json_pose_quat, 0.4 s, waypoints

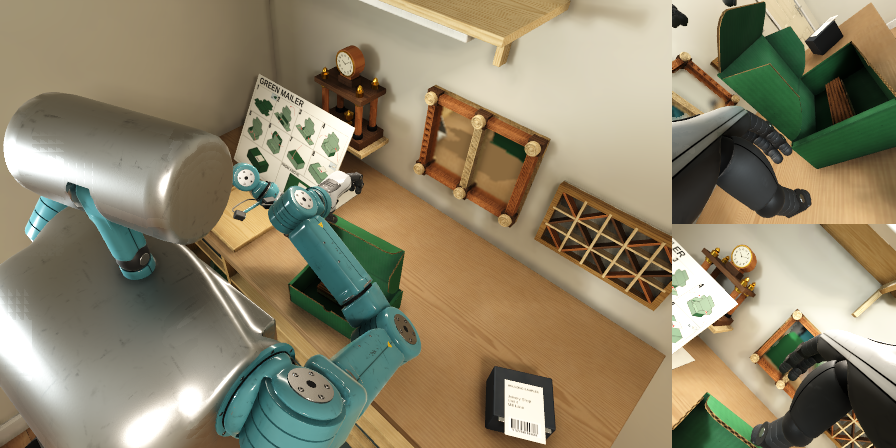R 496 60 290, 44 2 -90, 90 6 44, 68, tips 15 5 124, 21 88 125, 4 89 125. L 484 185 97, 9 -19 -98, -47 86 -21, 45, tips 15 -16 124, 21 -76 125, 4 -77 126. Base. Camera -79 -398 1000, 53 44 -73, 64 -77 0
{"right": {"position": [0.496, 0.060, 0.290], "rotation": [0.155, 0.668, 0.710, 0.162], "gripper": 0.068, "thumb": [0.015, 0.005, 0.124], "index": [0.021, 0.088, 0.125], "middle": [0.004, 0.089, 0.125]}, "left": {"position": [0.484, 0.185, 0.097], "rotation": [0.018, -0.246, 0.964, -0.104], "gripper": 0.045, "thumb": [0.015, -0.016, 0.124], "index": [0.021, -0.076, 0.125], "middle": [0.004, -0.077, 0.126]}, "base": [0.000, 0.000, 0.000]}

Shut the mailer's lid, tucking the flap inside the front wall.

{"right": {"position": [0.491, 0.071, 0.254], "rotation": [0.068, 0.680, 0.726, 0.073], "thumb": [0.015, 0.005, 0.125], "middle": [0.004, 0.088, 0.126]}, "left": {"position": [0.540, 0.129, 0.077], "rotation": [-0.010, -0.118, 0.989, -0.090], "gripper": 0.044, "thumb": [0.015, -0.017, 0.124]}}
